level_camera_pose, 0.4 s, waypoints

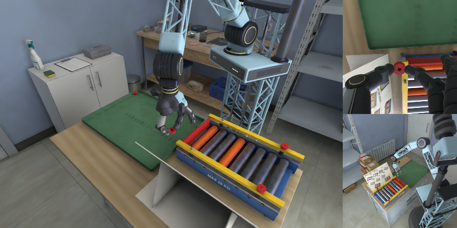R 0 531 611, 4 100 4, 71 -5 70, 21, tips 0 -24 175, 30 96 176, 0 20 177, -30 95 176. Base. Camera 715, 0 60 80, 100 0 0
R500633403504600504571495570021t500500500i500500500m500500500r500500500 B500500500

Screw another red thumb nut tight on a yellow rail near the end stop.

R517637393503600504551495586006t500526489i500501499m500462480
